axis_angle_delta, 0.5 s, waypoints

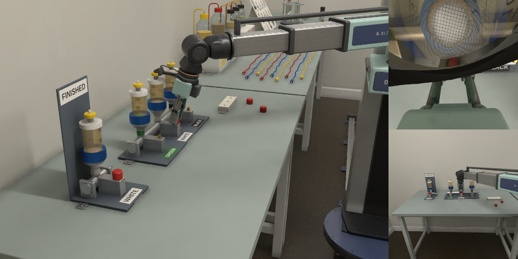R 510 -700 71, 0 -29 -96, -100 0 0, 24. Base. Camera 1717 -230 560, -88 -30 -38, -32 95 0

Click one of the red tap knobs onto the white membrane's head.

position: 0.1 0.0 -0.5; rotation: 0.98 0.14 0.14 0.6; gripper: 1.3
base: 0.0 0.0 0.0
